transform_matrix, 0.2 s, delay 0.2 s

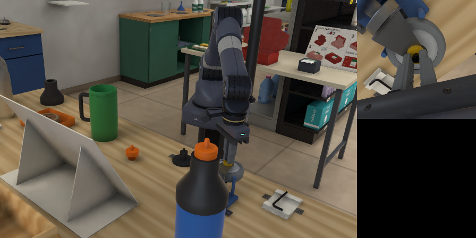R 620 173 912, -1 0 -100, -77 -63 1, 12. Base. Camera 1564 264 1438, -88 -24 -40, -28 96 5
matrix: 0.633 -0.774 -0.013 0.620 -0.774 -0.634 0.001 0.173 -0.009 0.010 -1.000 0.912; gripper: 0.012
base: 0.000 0.000 0.000

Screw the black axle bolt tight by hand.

matrix: -0.164 -0.986 -0.009 0.620 -0.986 0.164 0.001 0.172 0.000 0.009 -1.000 0.913; gripper: 0.000
